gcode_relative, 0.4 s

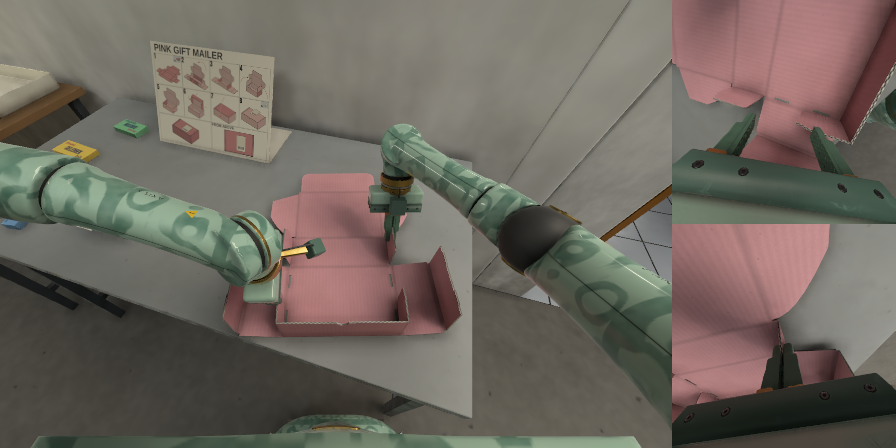R 522 -129 831, -37 0 -93, 1 -100 0, 2. L 386 114 881, 30 1 -95, -95 -2 -30, 77. Base. Head 0 52. Camera 145 0 1356, 62 0 -79, 0 -100 0

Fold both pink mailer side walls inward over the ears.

T1 G91 G1 X-20.1 Y-1.7 Z14.6 A0.0 B-19.3 C-0.1 S0.3
T2 G91 G1 X0.0 Y0.0 Z0.0 A0.0 B0.0 C0.0 S80.1
